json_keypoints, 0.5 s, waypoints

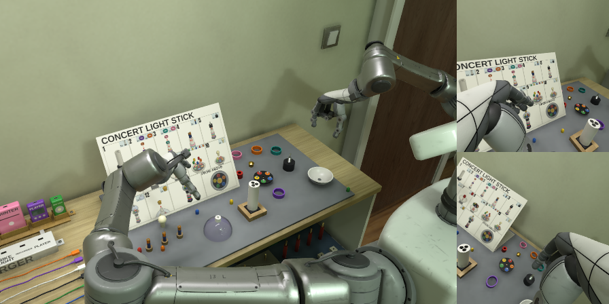R 541 -209 292, -1 13 -99, 100 7 0, 41, tips 12 11 134, 16 90 136, 6 47 81, -10 44 71. L 625 215 236, -16 -58 -80, -96 26 0, 104, tips 9 10 133, 25 -112 135, 6 -113 135, -11 -113 131. Base. Camera -137 686 986, 64 -50 -59, -60 -80 3
{"right": {"points": [542.6, -225.2, 411.1, 510.6, -211.6, 292.3, 571.4, -207.2, 292.1], "thumb": [12.1, 11.3, 134.3], "index": [16.0, 89.8, 136.0], "middle": [6.1, 47.3, 80.6], "ring": [-10.4, 43.6, 71.2]}, "left": {"points": [644.3, 284.0, 331.5, 565.5, 230.9, 235.6, 684.8, 198.3, 235.4], "thumb": [8.8, 10.0, 133.1], "index": [24.9, -112.4, 134.8], "middle": [6.5, -112.7, 135.3], "ring": [-11.3, -113.3, 131.3]}, "base": [0.0, 0.0, 0.000]}

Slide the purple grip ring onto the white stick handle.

{"right": {"points": [612.5, -229.7, 213.9, 575.1, -187.3, 104.7, 627.1, -175.2, 104.7], "thumb": [13.2, 16.9, 134.2], "index": [16.1, 85.0, 135.4], "middle": [7.2, 47.3, 80.6], "ring": [-10.9, 43.7, 71.5]}, "left": {"points": [659.8, 292.4, 300.6, 568.9, 240.4, 215.4, 681.6, 189.4, 216.1], "middle": [6.5, -112.6, 135.3]}, "base": [0.0, 0.0, 0.001]}
